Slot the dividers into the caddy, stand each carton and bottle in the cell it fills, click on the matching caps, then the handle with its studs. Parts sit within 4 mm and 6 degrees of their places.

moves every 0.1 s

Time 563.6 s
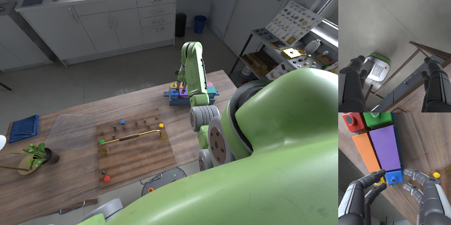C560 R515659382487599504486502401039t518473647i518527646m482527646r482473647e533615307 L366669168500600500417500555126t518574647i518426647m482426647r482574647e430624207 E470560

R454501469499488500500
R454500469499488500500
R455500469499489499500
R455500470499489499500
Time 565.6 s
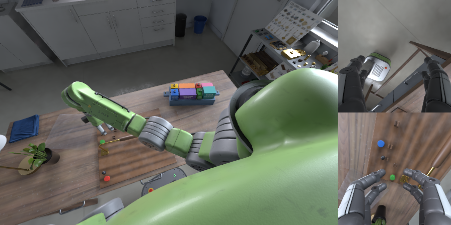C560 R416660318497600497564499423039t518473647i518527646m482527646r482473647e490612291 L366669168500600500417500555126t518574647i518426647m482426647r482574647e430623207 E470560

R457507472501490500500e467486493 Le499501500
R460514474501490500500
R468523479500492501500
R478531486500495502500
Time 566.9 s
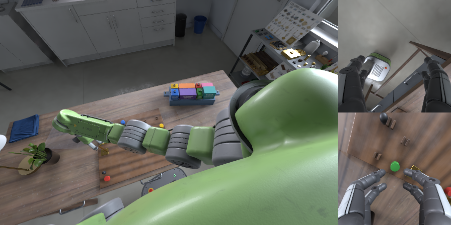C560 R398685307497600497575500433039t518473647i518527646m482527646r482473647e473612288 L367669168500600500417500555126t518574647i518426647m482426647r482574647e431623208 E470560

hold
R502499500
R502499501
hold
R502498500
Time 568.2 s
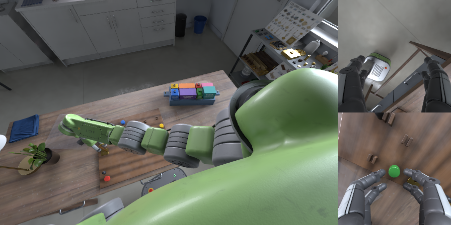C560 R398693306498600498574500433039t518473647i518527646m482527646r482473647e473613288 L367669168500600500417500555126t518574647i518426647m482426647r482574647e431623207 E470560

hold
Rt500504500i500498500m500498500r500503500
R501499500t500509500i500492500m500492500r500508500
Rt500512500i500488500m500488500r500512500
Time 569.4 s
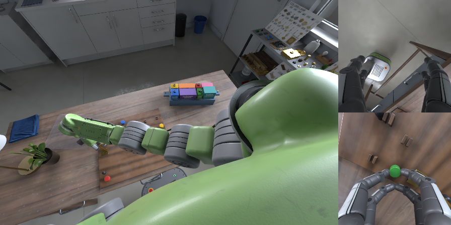C560 R398692307498600498574500433020t518483647i518520647m482507643r482493643e473613288 L367669168500600500417500555126t518574647i518426647m482426647r482574647e431623208 E470560

R501483499
R501478499
R502484499
hold
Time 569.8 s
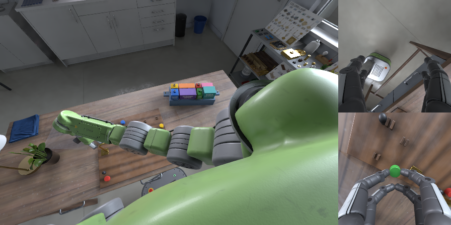C560 R398685306497600498575501433020t518483647i518520647m482507643r482493643e474613287 L367669168500600500417500555126t518574647i518426647m482426647r482574647e430623208 E470560

hold
R501499500
R501497500
R502485501
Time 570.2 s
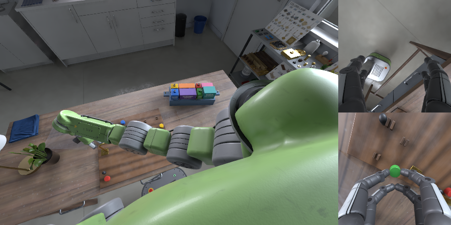C560 R398684306498600498575500433020t518483647i518520647m482507643r482493643e474612287 L367669168500600500417500555126t518574647i518426647m482426647r482574647e431623207 E470560

R505472502500501500500
R512464510500503500500
R521463519500505499500
R528467528500507499500
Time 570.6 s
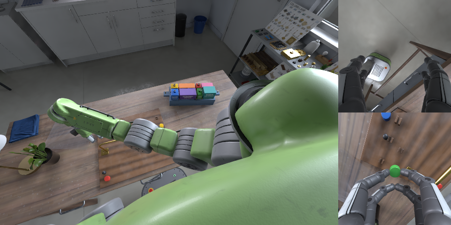C560 R404669312497600498571501429020t518483647i518519647m482507643r482493643e478611289 L367669168500600500417500555126t518574647i518426647m482426647r482574647e431623208 E470560

R533473534499509499500
R537480536499510499500
R539484536500510499500
R541485536500510499500
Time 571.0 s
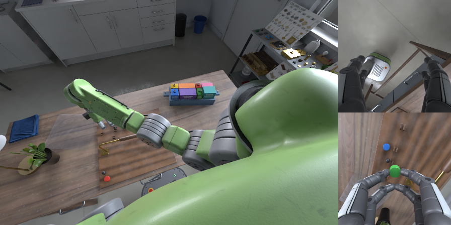C560 R419661327496600498560501420020t518483647i518519647m482507643r482493643e488612293 L366669168500600500417500555126t518574647i518426647m482426647r482574647e430623207 E470560

R541485535500510499500
R542487534500511499500
R544488534500511499500
R545488533500510499500
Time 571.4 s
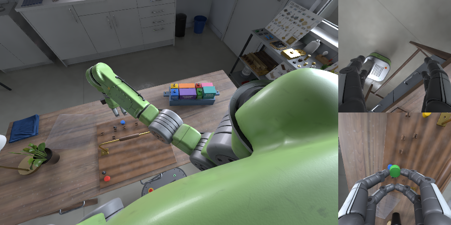C560 R437655342496600499547501411020t518483647i518519647m482507643r482493643e498612298 L366669168500600500417500555126t518574647i518426647m482426647r482574647e430623207 E470560

R545489532500510499500
R546490531500511499500
R546491530500511499500
R547492529500510499500
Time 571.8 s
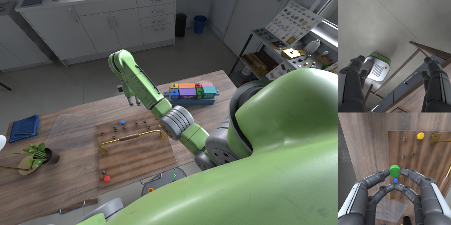C560 R456651355496600499532501405020t518483647i518519647m482507643r482493643e507611301 L366669168500600500417500555126t518574647i518426647m482426647r482574647e430623207 E470560

R549492528500510499500
R549493526500511499500
R550494526500511499500
R550495524500510499500
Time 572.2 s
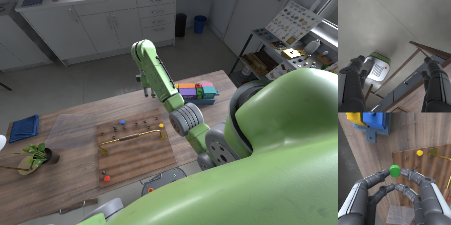C560 R476648366496600499517500401020t518483647i518520647m482507643r482493643e516609303 L366669168500600500417500555126t518574647i518426647m482426647r482574647e430623207 E470560

R551496523500510500500
R551497522500511500500
R551497521500511499500
R551498519500510499500
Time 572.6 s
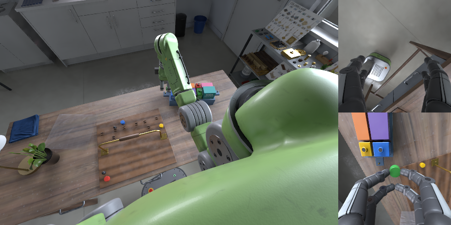C560 R498647375496600500501500400020t518483647i518520647m482507643r482493643e523608306 L366669168500600500417500555126t518574647i518426647m482426647r482574647e430623207 E470560

R552499518500510499500
R553500516500511499500
R553501515500511500500
R553502514500510500500
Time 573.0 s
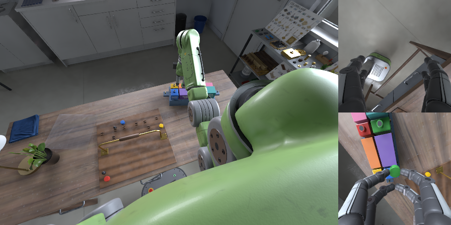C560 R520648383495600500485499401020t518483647i518520647m482507643r482493643e531608309 L366669168500600500417500555126t518574647i518426647m482426647r482574647e430623207 E470560

R553503513500510499500
R552507512501510499500
R549513510501510499500
R540520507500508500500
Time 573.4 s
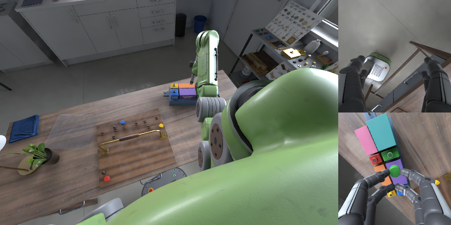C560 R542652387496600500471499404020t518483647i518520647m482507643r482493643e539609313 L366669168500600500417500555126t518574647i518426647m482426647r482574647e430623207 E470560

R529524505500506500500
R516524502
R506520501501501499500
R501512499
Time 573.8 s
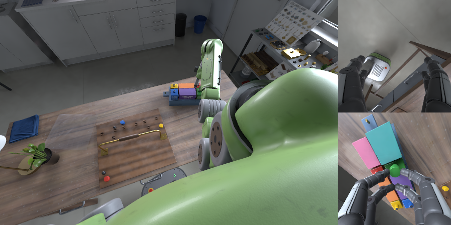C560 R547662389496600500467499405020t518483647i518520647m482507643r482493643e542615314 L366669168500600500417500555126t518574647i518426647m482426647r482574647e429623207 E470560

hold
Rt500510497i500484494r500502499
R501499499501500500500
hold
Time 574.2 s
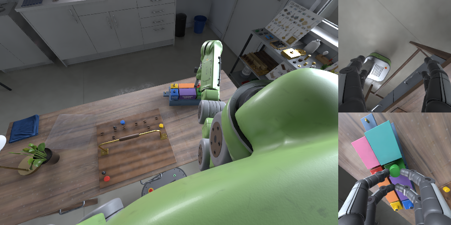C560 R547662389496600501467500405020t518483647i518519647m482507643r482493643e542616313 L366669168500600500417500555126t518574647i518426647m482426647r482574647e430623207 E470560

hold
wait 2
R499499499
R499500498
hold
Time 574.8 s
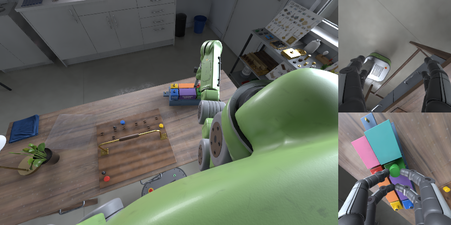C560 R547662388496600501467500405020t518483647i518519647m482507643r482493643e541616313 L366669168500600500417500555126t518574647i518426647m482426647r482574647e430623207 E470560

hold
R501499499
hold
R501501500
R500503500499500500500
R500504500
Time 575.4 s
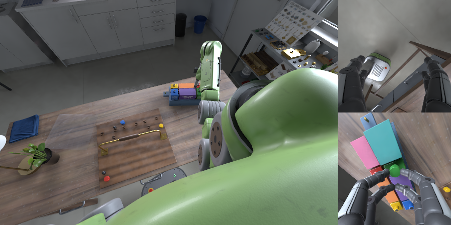C560 R547663389496600501467499405020t518483647i518519647m482507643r482493643e541616313 L366669168500600500417500555126t518574647i518426647m482426647r482574647e430623207 E470560

R500503500
R501503499
R501504499
R500504499
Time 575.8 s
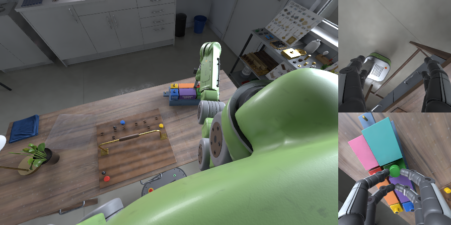C560 R547665389496600500467499405020t518483647i518519647m482507643r482493643e541617313 L366669168500600500417500555126t518574647i518426647m482426647r482574647e430623207 E470560

R500502499
hold
hold
R501499499
R501500499500501501500
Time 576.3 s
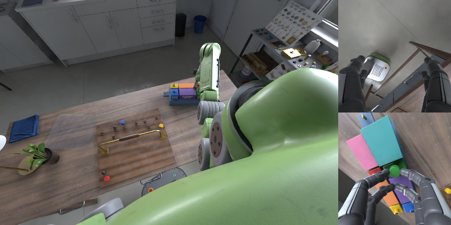C560 R547665389496600500467499405020t518483647i518519647m482507643r482493643e541617313 L366669168500600500417500555126t518574647i518426647m482426647r482574647e430623207 E470560

R501503499
R501504499
R501504499
R500505499
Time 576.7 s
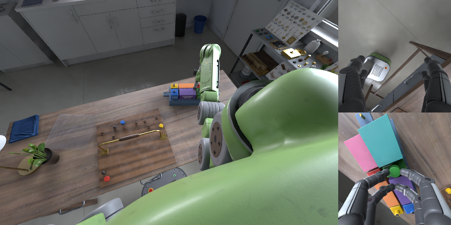C560 R547667389495600500467499406020t518483647i518519647m482507643r482493643e542618313 L366669168500600500417500555126t518574647i518426647m482426647r482574647e430623207 E470560

R500507499
R500508499
R501510499
R501510499
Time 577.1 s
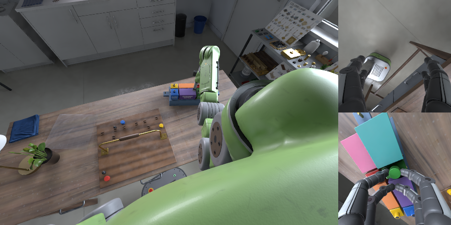C560 R547669389496600501467499406019t518484647i518519646m482507643r482493643e542619314 L366669168500600500417500555126t518574647i518426647m482426647r482574647e430623208 E470560

Rt500511496i500484494m500497499r500503499
R500505499t500511496i500482494m500495498r500505498
R501500499t500512496i500481493
R501496499m500495498
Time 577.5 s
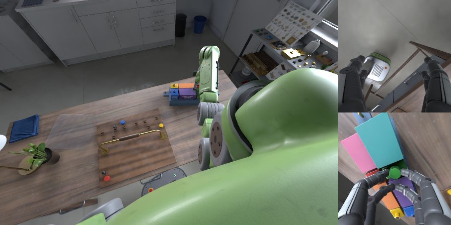C560 R547669389496600501467499406020t518484647i518519646m482506643r482494643e542619314 L366669168500600500417500555126t518574647i518426647m482426647r482574647e430623208 E470560

R501493499
R501491499i500482493m500496498
R500492498t500511496i500483494m500497499r500503499
R500494498i500484495
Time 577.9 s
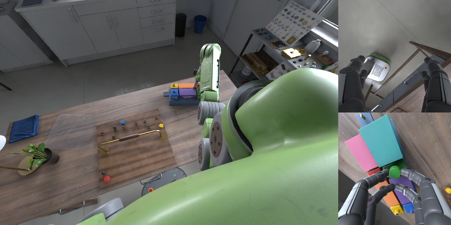C560 R547666388495600500467499406020t518483647i518519646m482506643r482494643e542618313 L366669168500600500417500555126t518574647i518426647m482426647r482574647e430623207 E470560

Rm500498499r500502499
Rt500510496i500485495
Rm500499499
Ri500486495r500501499
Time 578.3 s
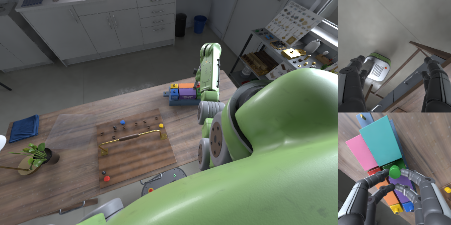C560 R547665389495600500467499406020t518483647i518519646m482507643r482493643e542617313 L366669168500600500417500555126t518574647i518426647m482426647r482574647e430623207 E470560

R501497499
R501494499
R501494499i500485494m500498499r500502499
hold
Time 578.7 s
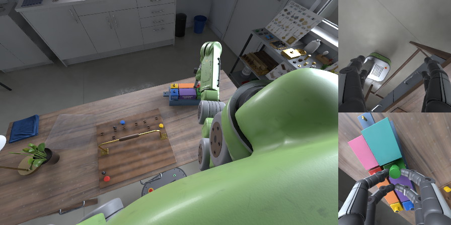C560 R547664389495600500466499406020t518483647i518519646m482507643r482493643e542616313 L366669168500600500417500555126t518574647i518426647m482426647r482574647e430623207 E470560

hold
R500499499
hold
R501500499
R501503500
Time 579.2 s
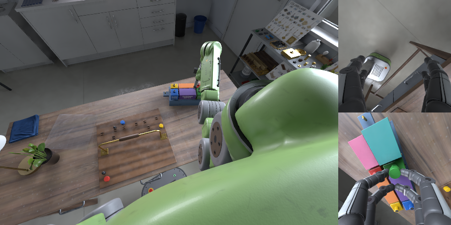C560 R547664388495600500467499406020t518483647i518519646m482507642r482493643e542616313 L366669168500600500417500555126t518574647i518426647m482426647r482574647e430623207 E470560

R500504500
R500503499
R501503499
R501505499
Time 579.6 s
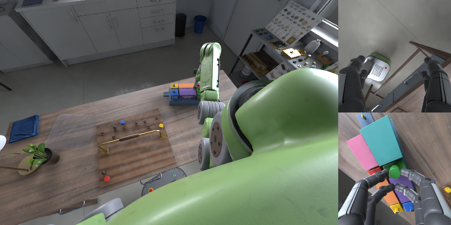C560 R547665389495600500467499406020t518483647i518519646m482507642r482493643e542617313 L366669168500600500417500555126t518574647i518426647m482426647r482574647e430623207 E470560

R501504499
hold
hold
hold
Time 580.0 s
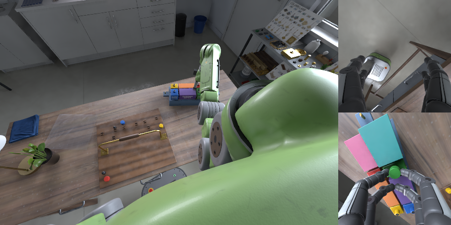C560 R547667389495600500467499406020t518483647i518519646m482507642r482493643e542618313 L366669168500600500417500555126t518574647i518426647m482426647r482574647e430623207 E470560

R500503499t500513495i500482494m500495498r500506498
R500505499t500510496i500486495m500496498r500505498
R500504499t500503499i500495499m500499500r500501500
Rt500499500i500501500m500501500r500499500
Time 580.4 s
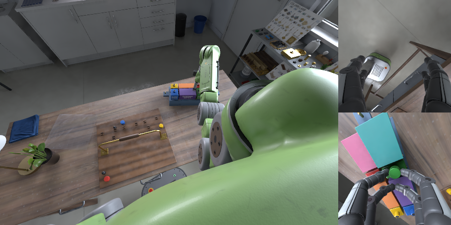C560 R547668389495600500467499406021t518482647i518519647m482507643r482494643e541619313 L366669168500600500417500555126t518574647i518426647m482426647r482574647e430623207 E470560

Rt500499500i500501500m500502500r500498500
Rt500498500i500502500m500502500r500497500
Rt500498500i500502500m500503500r500497500
Rt500494499i500505499m500508501r500492501
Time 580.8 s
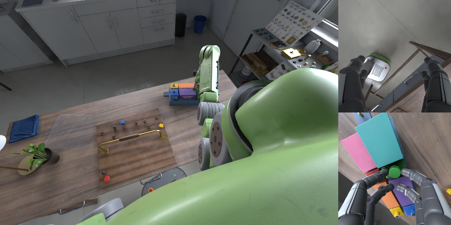C560 R547668389495600500467499406027t518480647i518522647m482510643r482490643e541619313 L366669168500600500417500555126t518574647i518426647m482426647r482574647e430623207 E470560

Rt500496500i500504500m500510503r500490503
Rt500498500i500502500m500510503r500490503
Ri500499500m500507502r500492502
R501498499i500498500m500505501r500495501
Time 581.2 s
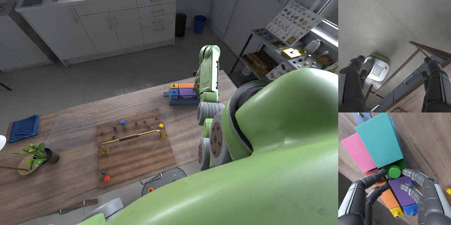C560 R547668389495600500467499406032t518476647i518525646m482521646r482479646e541619313 L366669168500600500417500555126t518574647i518426647m482426647r482574647e430623207 E470560

R501495499m500503501
R501492499
R501490499
R501491499
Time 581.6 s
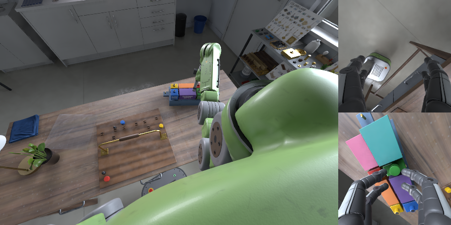C560 R547665389495600500467499406031t518476647i518523646m482523647r482478646e542617313 L366669168500600500417500555126t518574647i518426647m482426647r482574647e430623207 E470560

R501494499
hold
hold
Rt500504499i500498500m500497500r500502500
Rt500506499i500496500m500495500r500504500
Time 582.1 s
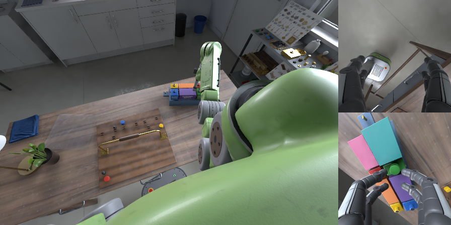C560 R547664389495600500467499406028t518479647i518522646m482522647r482478646e542617313 L366669168500600500417500555126t518574647i518426647m482426647r482574647e430623207 E470560

Rt500506499i500496500m500495500
Rt500505500i500496500m500495500r500504500
Rt500504500i500496500m500495500r500504500
Rt500504500i500496500m500495500r500504500
